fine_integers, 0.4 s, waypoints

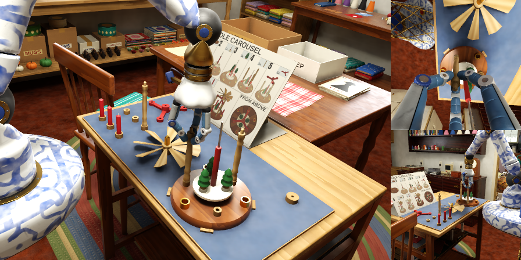R 456 -79 174, -2 -1 -100, 94 -34 -2, 9, tips 0 -13 145, 10 6 146, -11 6 145. Base. Camera 82 -640 606, 48 70 -52, 85 -52 9
45610,-7876,17369,-25640,-18008,347,921,0,-1303,14533,1032,569,14573,-1147,613,14538,0,0,0

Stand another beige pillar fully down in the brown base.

45619,-7877,17048,-25642,-18014,326,0,0,-411,14122,-68,-245,13960,61,105,13923,3,-6,-1
